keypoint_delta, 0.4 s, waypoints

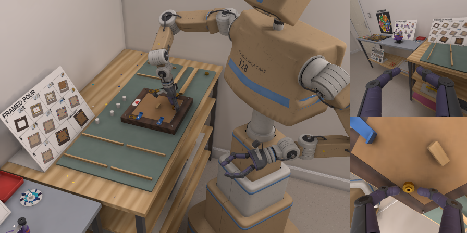R 2 1087 1493, 20 97 9, -39 -1 92, 33, tips 0 -25 130, 0 25 131. L 194 968 946, -95 27 -17, -17 0 98, 34, tips 0 25 146, 0 -25 146. Base. Camera 1937, 0 61 79, 100 -1 0

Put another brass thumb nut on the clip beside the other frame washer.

R503510501497499504499499495t500500500i500500500 L500500500499500504501500496 B500500500
